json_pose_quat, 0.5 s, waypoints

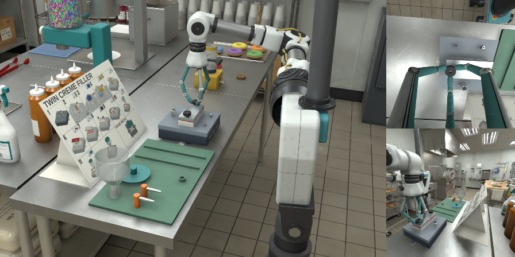R 383 -514 107, 0 0 -100, 55 84 0, 23, tips 0 -18 199, 15 9 199, -17 8 199. Base. Camera 101 1039 808, 16 -87 -46, -98 -20 2
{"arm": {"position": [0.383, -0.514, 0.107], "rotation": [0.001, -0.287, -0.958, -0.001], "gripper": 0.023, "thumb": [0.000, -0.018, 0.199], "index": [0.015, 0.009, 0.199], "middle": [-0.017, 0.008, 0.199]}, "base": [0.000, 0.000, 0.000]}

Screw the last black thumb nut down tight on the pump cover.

{"arm": {"position": [0.384, -0.513, 0.107], "rotation": [0.002, -0.555, -0.832, 0.001], "gripper": 0.027, "thumb": [0.000, -0.019, 0.199], "index": [0.018, 0.010, 0.199], "middle": [-0.018, 0.010, 0.200]}}
